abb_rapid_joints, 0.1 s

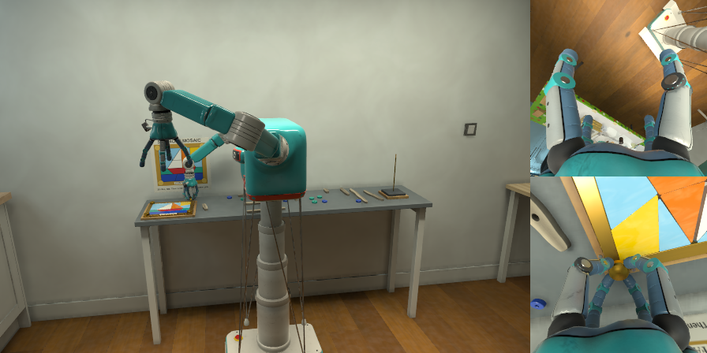R joints 43 76 -76 72 94 -54 64, 403 -581 43, 0 -2 -100, 50 -87 2, 23, tips 0 -18 123, 19 0 123, 0 18 122, -18 0 123. L joints 91 92 -62 99 -68 110 -57, 389 429 485, 0 0 -100, 0 -100 0, 126, tips 0 73 123, 73 0 123, 0 -73 123, -73 0 123. Torso joints 551. Base. Camera 227 1594 738, -12 -96 -26, -99 13 -2
T_ROB_R: MoveAbsJ [42.9,76.0,-76.2,72.0,93.9,-54.4,64.2], vmax, fine, tool0;
T_ROB_R: g_MoveTo 23.2;
T_ROB_R: Set_thumb [0.0,-18.2,123.0];
T_ROB_R: Set_index [18.6,0.0,123.1];
T_ROB_R: Set_middle [0.0,18.4,122.4];
T_ROB_R: Set_ring [-17.8,0.0,123.5];
T_ROB_L: MoveAbsJ [91.5,91.6,-62.2,99.3,-68.1,109.9,-56.8], vmax, fine, tool0;
T_ROB_L: g_MoveTo 126.1;
T_ROB_L: Set_thumb [0.0,72.7,123.1];
T_ROB_L: Set_index [72.8,0.0,123.1];
T_ROB_L: Set_middle [0.0,-72.8,123.1];
T_ROB_L: Set_ring [-72.8,0.0,123.1];
Set_torso [551.4];
Set_base [0.0,0.0,0.0];

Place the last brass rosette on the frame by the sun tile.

T_ROB_R: MoveAbsJ [42.7,75.6,-76.2,71.3,93.9,-54.2,63.9], vmax, fine, tool0;
T_ROB_R: g_MoveTo 8.2;
T_ROB_R: Set_thumb [0.0,-7.2,117.5];
T_ROB_R: Set_index [1.6,-1.0,115.1];
T_ROB_R: Set_middle [0.0,3.2,115.0];
T_ROB_R: Set_ring [0.2,-1.0,114.5];
